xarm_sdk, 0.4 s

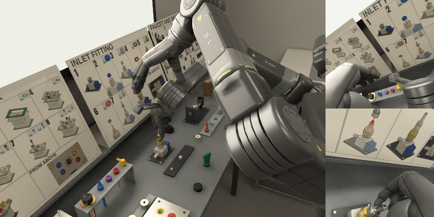R 556 -73 99, 0 -1 -100, 56 -83 0, 4, tips 12 34 124, 18 61 124, 6 45 72, -9 40 65, -21 40 58. L 500 67 350, 0 0 -100, -100 0 0, 96, tips 15 12 123, 21 -106 124, 4 -106 125, -13 -107 122, -28 -104 102. Base. Camera 340 647 638, 23 -83 -51, -97 -23 -6
right.set_servo_cartesian([556.1, -72.5, 99.1, 179.8, 0.2, 33.8])
right.set_gripper_position(34)
right.move_thumb(12.1, 33.9, 124.3)
right.move_index(18.3, 61.0, 123.9)
right.move_middle(6.2, 44.6, 72.3)
right.move_ring(-9.4, 40.1, 64.5)
right.move_little(-21.5, 39.7, 58.2)
left.set_servo_cartesian([499.9, 67.3, 349.8, 179.8, -0.1, -89.9])
left.set_gripper_position(850)
left.move_thumb(15.1, 12.0, 123.1)
left.move_index(21.1, -105.6, 124.2)
left.move_middle(4.0, -106.2, 125.3)
left.move_ring(-12.5, -106.9, 121.5)
left.move_little(-28.1, -104.4, 102.2)
base.move(0.0, 0.0, 0.0)

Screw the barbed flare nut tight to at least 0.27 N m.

right.set_servo_cartesian([556.4, -72.3, 98.6, 179.8, 0.2, 33.8])
right.set_gripper_position(100)
right.move_thumb(16.8, 29.0, 124.2)
right.move_index(15.0, 68.0, 124.9)
right.move_middle(6.2, 44.6, 71.8)
right.move_ring(-9.4, 40.2, 63.8)
right.move_little(-21.3, 39.7, 58.4)
left.set_servo_cartesian([500.0, 67.3, 349.9, 179.8, -0.1, -89.9])
